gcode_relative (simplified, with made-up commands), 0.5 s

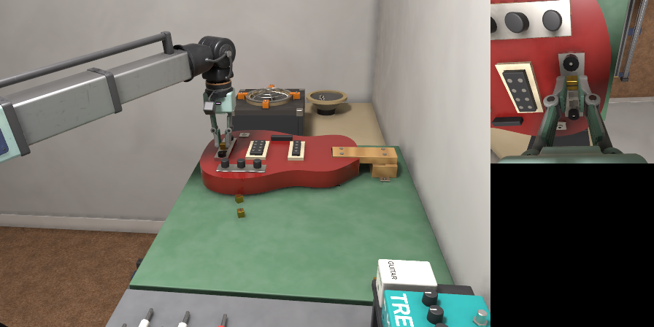R 687 -468 92, 0 0 -100, 0 100 0, 14. Base. Camera -322 -708 526, 88 16 -44, 16 -99 -5

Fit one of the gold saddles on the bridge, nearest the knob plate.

G91 G1 X0.2 Y0.1 Z-11.4 A0.0 B0.0 C0.0 S0.1
